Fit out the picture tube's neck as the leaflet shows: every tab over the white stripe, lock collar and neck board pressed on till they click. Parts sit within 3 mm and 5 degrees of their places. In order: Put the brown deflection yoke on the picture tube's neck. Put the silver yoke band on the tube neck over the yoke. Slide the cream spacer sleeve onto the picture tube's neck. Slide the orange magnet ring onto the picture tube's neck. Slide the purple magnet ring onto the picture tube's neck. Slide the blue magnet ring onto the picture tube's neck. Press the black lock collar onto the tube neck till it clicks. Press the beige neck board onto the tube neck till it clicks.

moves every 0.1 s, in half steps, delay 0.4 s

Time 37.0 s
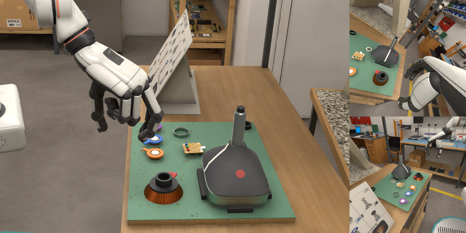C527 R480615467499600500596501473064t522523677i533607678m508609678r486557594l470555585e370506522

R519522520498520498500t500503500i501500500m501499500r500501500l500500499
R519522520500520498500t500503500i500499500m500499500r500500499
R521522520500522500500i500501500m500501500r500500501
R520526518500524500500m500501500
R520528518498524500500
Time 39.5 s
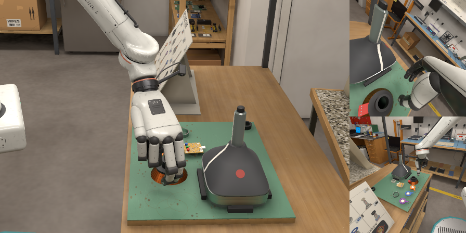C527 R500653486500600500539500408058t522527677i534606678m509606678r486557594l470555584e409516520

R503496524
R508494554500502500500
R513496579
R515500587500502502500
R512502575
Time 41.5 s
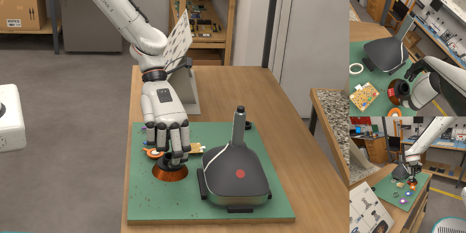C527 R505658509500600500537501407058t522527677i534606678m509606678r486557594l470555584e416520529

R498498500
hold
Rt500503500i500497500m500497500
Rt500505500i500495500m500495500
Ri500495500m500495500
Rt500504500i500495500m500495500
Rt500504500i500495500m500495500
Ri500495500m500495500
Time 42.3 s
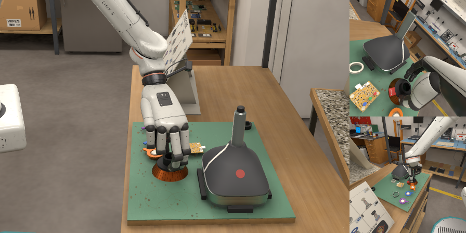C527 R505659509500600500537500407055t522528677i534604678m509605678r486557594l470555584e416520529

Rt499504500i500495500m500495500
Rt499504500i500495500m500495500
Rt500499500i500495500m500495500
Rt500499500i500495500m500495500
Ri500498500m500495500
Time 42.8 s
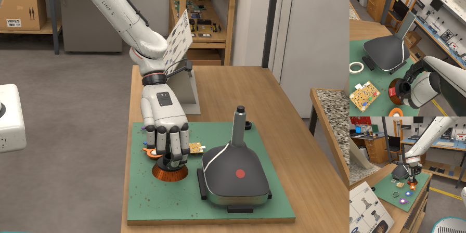C527 R505659509500600500537500407040t522534677i534596678m509596678r486557594l470555584e416520529

Rt500507499i500498499m500498499
Rt501517497i499494498m500495497r500500496l501501497
Rt502524494i498490497m500492496l501501496
Rm499491496r500500496
Rt502523494i498488497m499489496r500500496l501501496
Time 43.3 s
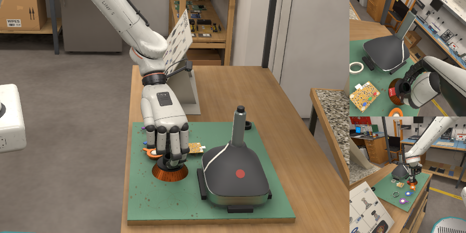C527 R505659509500600500537500407035t522535677i534591678m509591678r486557594l470555584e416520529

Rr500500496
Rr500501496l501501497
Rt502524494r500501496l500501497
Ri498487496m500489496r500501496l500501497
R498494498t502525493r500501496l500501497
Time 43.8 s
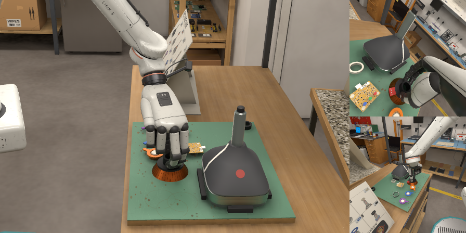C527 R505659509500600500537500407032t522537676i533591678m508590677r486557587l470557579e416520529

R500476500500498500500r500501497l500501497
R502458500500496500500
R506450501500484500500r499502498l500501498
R512450499500472500500
R515452501500466500500
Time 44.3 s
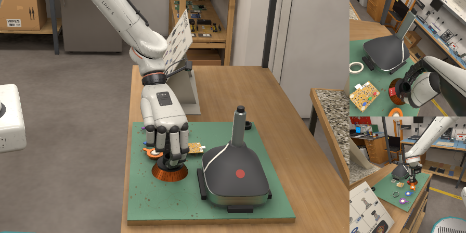C527 R505657509500600500538500407032t521537677i533591678m509590678r486559582l469558574e415519529

R515456501500464500500
R514460499502466500500
R514462499502466500500
R516462501502466498500
R516464500502466498500
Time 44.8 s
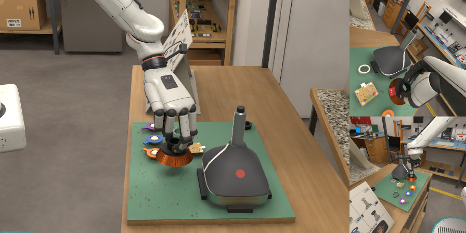C527 R508645510499600500560500420032t521537677i533591678m509590678r486560580l469560572e406514526

R515466501502466500500
R515464501502466500500
R515464501502466500500
R516466501502466498500
R515468501502468498500
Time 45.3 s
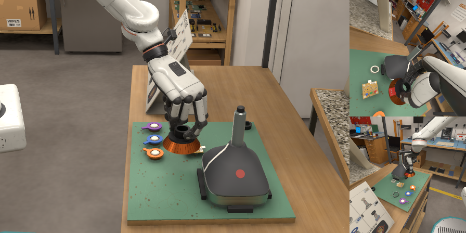C527 R513635510499600500585501447032t521537677i533591678m509590678r486560580l469560572e399511523

R513470501502470500500
R514470499502470500500
R515472501502470500500
R515472501502472500500
R515472501502470500500
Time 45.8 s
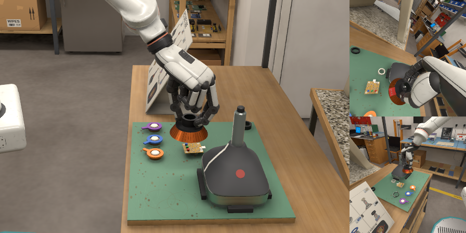C527 R517627510499600500596501473032t521537677i533591678m509590678r486560580l469560572e395510521

R515472501502468500500
R515470503504468499500
R517468502504468499500
R519468502504466499500
R519470502504466499500
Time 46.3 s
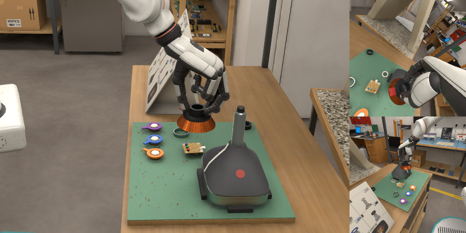C527 R522620510499600499600501505032t521537676i533591678m509590678r486560580l469560572e397511519

R519468504504466499500
R519468504502466502500
R521468502502466502500
R523468501502466502500
R523468503502466500500
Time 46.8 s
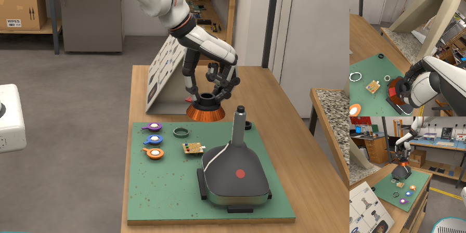C527 R527612510500600499594500534032t521537676i533591678m509590678r486560580l469560572e402513516

R525468503502466500500
R529468502502466502500
R533470501502468502500
R535476503502474502500
R531484503502482502500
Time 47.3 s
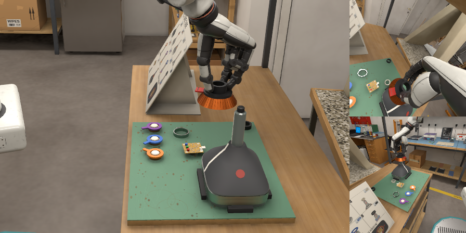C527 R534604511500600499577500563032t521537676i533591678m509590678r486560580l469560572e413519512

R517490502
hold
hold
R497496503500500498500
hold
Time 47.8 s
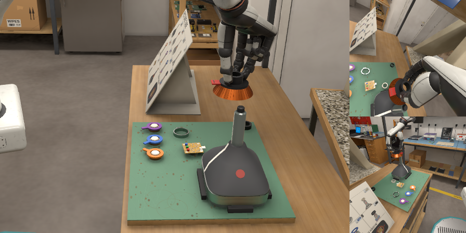C527 R543599511499600500562501578032t521537676i533591678m509590678r486560580l469560572e427529508

hold
R500496484
R504496464
R507496445
R507500439
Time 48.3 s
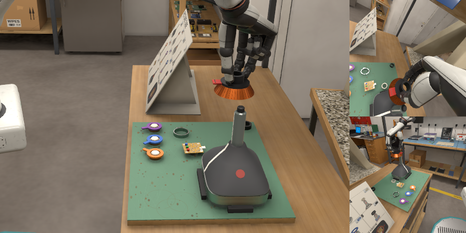C527 R542599511500600500562500578032t521537676i533591678m509590678r486560580l469560572e426529508

R507510445
R504522462
R501534484t501525493r500501499
R497542497500502500500
R496536501
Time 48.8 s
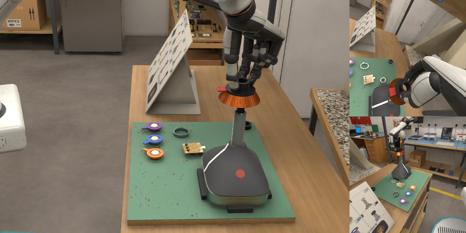C527 R545601497500600500562500578032t521537676i533591678m509590678r486560580l469560572e430534502

R496524501
R496516501
R498518500
R498528500
R497540503
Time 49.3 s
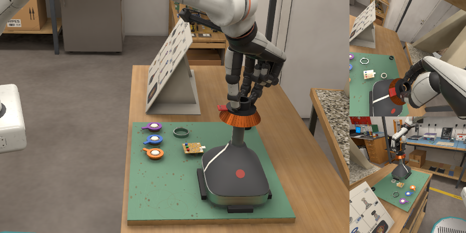C527 R545610495499600500563500578032t520537676i533591678m509591678r486561579l469560572e432536501

R497548503
R496548501
R496548501
R496546501
R498538500
